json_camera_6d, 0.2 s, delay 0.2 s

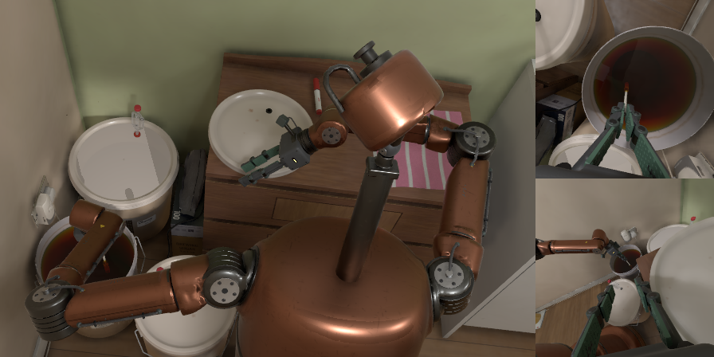R -51 -16 1618, -80 41 43, 7 -66 75, 46. L -515 206 1859, -11 40 91, -99 -3 -11, 5. Camera 2173, 11 -53 -84
{"right": {"position": [-0.051, -0.016, 1.618], "rotation": [-0.591, -0.630, -0.503, 0.069, -0.661, 0.747], "gripper": 0.046}, "left": {"position": [-0.515, 0.206, 1.859], "rotation": [0.014, 0.917, -0.399, -0.994, -0.031, -0.107], "gripper": 0.005}}

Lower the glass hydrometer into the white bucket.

{"right": {"position": [-0.051, -0.016, 1.618], "rotation": [-0.591, -0.630, -0.503, 0.069, -0.661, 0.747], "gripper": 0.046}, "left": {"position": [-0.520, 0.226, 1.890], "rotation": [0.015, 0.918, -0.397, -0.994, -0.031, -0.108], "gripper": 0.002}}
